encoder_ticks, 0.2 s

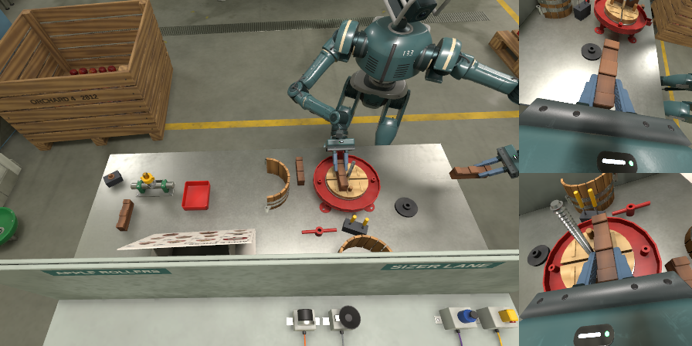R joints 55 26 -57 97 -153 58 37, 623 -45 123, 77 35 -54, 41 -91 0, 30. L joints 65 81 -63 73 139 -78 101, 480 440 182, 34 -75 -57, -91 -41 0, 30. Torso joints 338. Base. Camera 1348 -44 1116, -49 -26 -84, -40 91 -5
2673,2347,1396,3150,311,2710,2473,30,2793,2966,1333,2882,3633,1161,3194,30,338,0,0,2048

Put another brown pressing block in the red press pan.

2667,2347,1394,3150,305,2705,2475,0,2792,2967,1333,2882,3634,1161,3193,0,338,0,0,2048
